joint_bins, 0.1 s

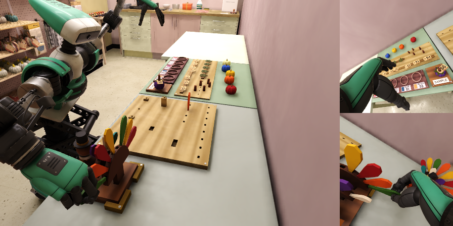R joints 105 89 -43 46 86 -88 -24, 429 -745 112, 7 14 -99, 96 -29 3, 1, tips 15 40 124, 23 55 126, 6 56 125, -10 42 56, -22 42 51. L joints 156 47 -83 91 96 -103 45, 519 196 312, 0 0 -100, -100 0 0, 96, tips 15 12 123, 21 -106 124, 4 -106 125, -13 -107 122, -28 -104 102. Torso joints 86. Base. Camera 602 -1051 502, 2 86 -52, 100 -1 2

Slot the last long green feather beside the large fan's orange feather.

126 130 127 132 131 129 130 0 128 128 128 128 128 128 128 128 128 128 128 128 128 128 128 128 128 128 128 128 128 128 255 128 128 128 128 128 128 128 128 128 128 128 128 128 128 128 128 128 128 128
